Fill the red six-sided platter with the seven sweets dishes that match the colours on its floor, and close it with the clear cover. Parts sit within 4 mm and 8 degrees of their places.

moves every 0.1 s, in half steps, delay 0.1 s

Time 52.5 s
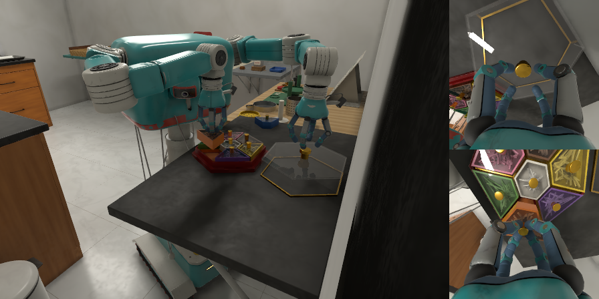C527 R493580442500600500499500400007t500488623i510500623m500509623r490500623e441535392 L560578417500600500587500451045t500530623i529500623m500471623r471500623e563526490

R500520496t500516490i479502486m498485490r518502489 L504518507
R499524498i479502487m498485491r518502490 L501522506
R500526500i479502487m498485491r518502490 L500526504
R498528501i479502486m498485491r518502489 L499526503t500497500i497500500m500504500r504500500
R498526501i479502487m498485491r518502489 L499520503t500496500i496500500r505500500
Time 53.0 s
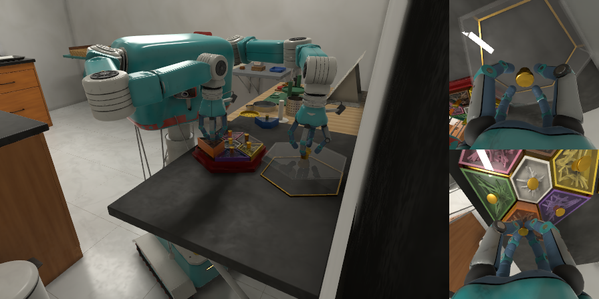C527 R493587441500600501499501400007t500488623i510500623m500509623r490500623e440539391 L561584418500600500587500451045t500530623i529500623m500471623r471500623e565529491

R498522501i479502487m498485491r518502489 L498512501m500505500r505500500
R499518503499500498500i479502487m498485491r518502489 Lt500496500i496500500m500505500r505500500
R499514503i479502486m498485491r518503489 Lt500496500i496500500m500505500r505500500
R498508501i479502486m498485491r518503489 Lt500496500i496500500m500505500r505500500
Ri479502486m498485491r518503489 Lt500496500i496500500m500505500r505500500
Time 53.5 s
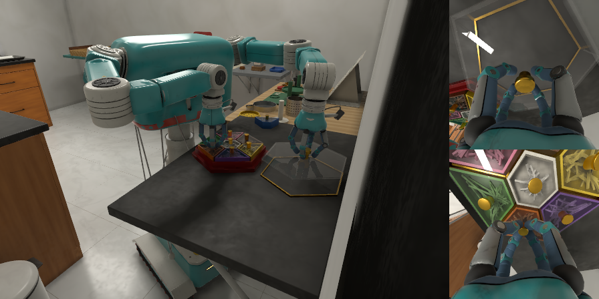C527 R493593441501600500499500400007t500488623i510500623m500509623r490500623e439543391 L561587418500600500587500451032t500523623i524500623m500477623r478500623e565531491

Ri479503486m498485491r517503489 Lt500496500i496500500m500505500r501500499
Ri479503486m498485491r517503489 Lt500496500i496500500m500505500r500500499
Rt500512493i484502490m498488493r513502492 Lt500496500i496500500m500500499
R500498500t500504498i494501497m499496498r505501498 L499492503t500501500i496500500m500500499
R500496500t500499500i501500500m500501500r499500500 L499486503i496500500
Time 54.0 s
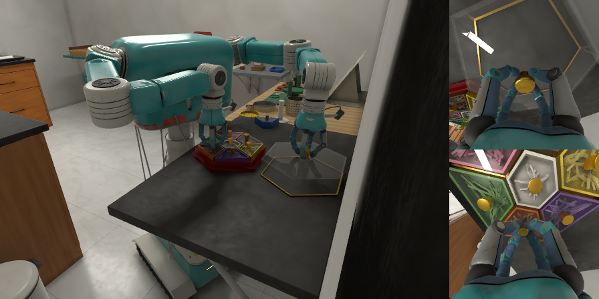C527 R493593441501600500500500400008t500488623i510500623m500509623r490500623e439543391 L561587418500600500587500451025t500519623i518500623m500480623r478500623e565531491

Rt500498500i502500500m500502500r498500500 L498482501t500499500i499500500
R498492501t500497500i503500500m500503500r497500500 L498478501t500491497i490500495m500512495r511500496
R497482502t500496500i504500500m500504500r496500500 L497470502t500483492i479500488m500523488r522500489
R499468503t500493500i508500500m500509500r492500500 L495458503t500478487i470500479m500531480r531500481
R500444500 L493448504i474500482m500527482
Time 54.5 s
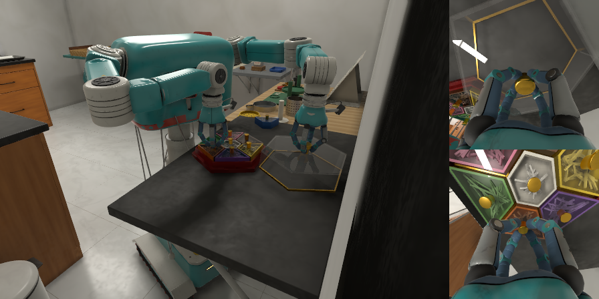C527 R493591441501600500500500400017t500483624i515500623m500513623r485500623e439542391 L561582419500600500587500451018t500515622i513500621m500484622r482500622e565529492

R498420497t500498499 L490446506t500484490i477500484m500527482
R500398484493500492500 L479450512
R503390468486500483500e478416494 L466452522i478500485
R504406442479500475500m500501500e456418491 L456452528
R508432417473500469500e436444486 L446454531
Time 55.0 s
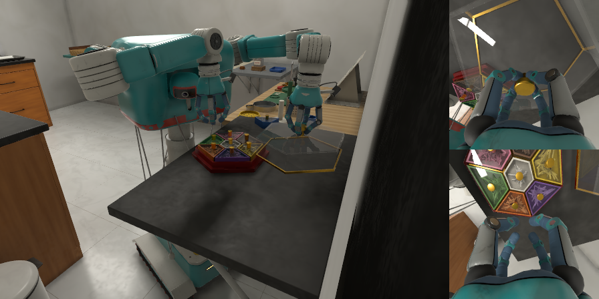C527 R494568435509599493499493400027t500480623i521500623m500520623r480500623e437527390 L555570422500600500587500451015t500513621i512500620m500484621r483500621e566522494

R511464399468500465500t500499501 L423468542
R510488390465500463500 L400482558
R509500388465500463500 L388492567503500501500
R511500387466502464500e426536485 L386494566
R511500392469502467500 L389496564
